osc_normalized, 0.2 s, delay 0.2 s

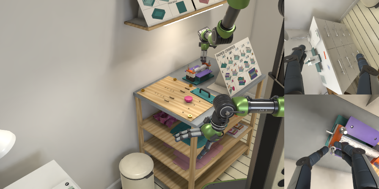R 45 -809 115, 2 3 -100, 46 89 4, 14, tips 0 -16 145, 12 14 147, -12 15 147. L 416 190 198, 76 -7 -65, -64 6 -76, 126, tips 0 75 145, 12 -74 147, -12 -74 147. Base. Camera 657 1027 996, -6 -85 -52, -99 10 -6

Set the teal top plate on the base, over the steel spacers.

[0.103, 0.211, 0.067, 0.075, -0.008, -0.089, 0.57, 0.000, 0.000, 0.000, 0.000, 0.000, 0.000, 0.000, 0.000, 0.000, 0.000, 0.000, 0.000, 0.000, 0.000, 0.000, -1.00, 0.000, 0.000, 0.000, 0.000, 0.000, 0.000, 0.000, 0.000, 0.000, 0.000, 0.000, 0.000]
